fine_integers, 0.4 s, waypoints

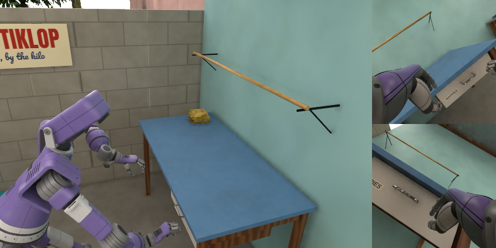R 585 -109 685, 86 12 -50, 50 7 86, 12, tips 15 33 124, 21 60 126, 4 60 126, -13 60 121. L 445 186 887, 42 -7 -91, -89 15 -42, 36, tips 15 -21 124, 21 -72 126, 4 -72 125, -13 -73 122. Base. Camera 240 -1147 1804, 31 85 -42, 94 -33 3
58520,-10948,68471,14901,17154,9859,1178,1454,3314,12415,2110,6021,12588,372,5962,12551,-1259,5978,12144,44515,18617,88661,-18201,21539,-4775,3585,1517,-2143,12417,2088,-7217,12566,378,-7241,12522,-1260,-7324,12184,0,0,0

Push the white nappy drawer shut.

55025,-11836,69471,14778,17157,9864,1757,1487,2972,12448,2113,6383,12586,371,6363,12551,-1260,6439,12143,44461,18694,88661,-18229,21565,-4732,3602,1543,-2193,12421,2083,-7145,12562,376,-7287,12526,-1256,-7286,12180,-77,-1,0
